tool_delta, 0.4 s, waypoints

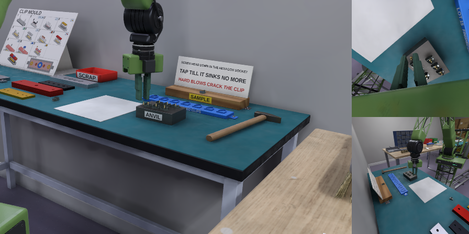R -87 292 1085, 0 100 0, 84 0 55, 14. Camera 338, 1 30 95, 100 -5 0

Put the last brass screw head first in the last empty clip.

R500500510500500504486
